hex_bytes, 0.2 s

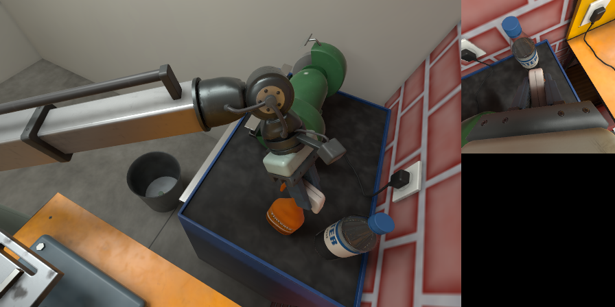R 173 394 157, 48 77 -43, -67 0 -74, 28. Camera 1488, 5 85 53, 100 -6 0

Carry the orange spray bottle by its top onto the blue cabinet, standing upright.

7F17FF81F800800800FFC
